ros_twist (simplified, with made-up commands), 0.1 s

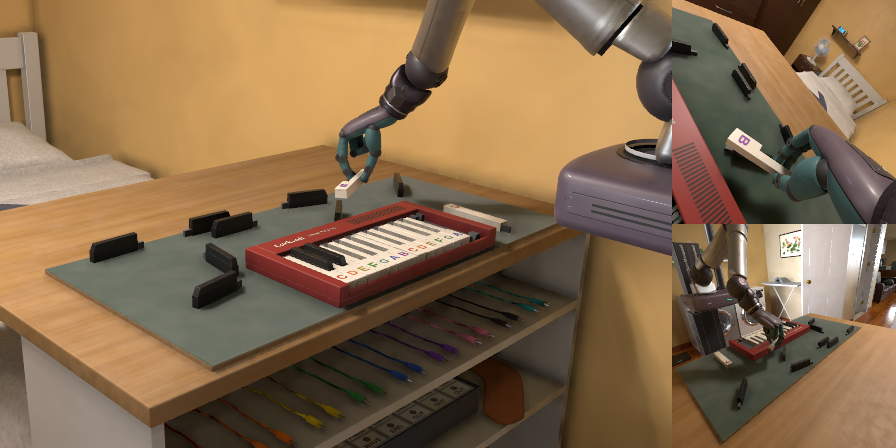R 626 7 92, 0 -1 -100, 90 44 0, 7, tips 15 36 124, 24 58 126, 6 58 126, -10 41 56, -22 42 51. Base. Camera -355 1107 496, 65 -69 -32, -72 -69 3

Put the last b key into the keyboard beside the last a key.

twist: {linear: {x: -0.239, y: -0.028, z: 0.001}, angular: {x: -0.02, y: -0.02, z: 1.58}}
gripper: {position: 0.000}
thumb: {thumb_x: 0.000, thumb_y: 0.000, thumb_z: 0.000}
index: {index_x: 0.000, index_y: 0.000, index_z: 0.000}
middle: {middle_x: 0.000, middle_y: 0.000, middle_z: 0.000}
ring: {ring_x: 0.000, ring_y: 0.000, ring_z: 0.000}
little: {little_x: 0.000, little_y: 0.000, little_z: 0.000}
cmd_vel: {linear: {x: 0.000, y: 0.000}, angular: {z: 0.00}}
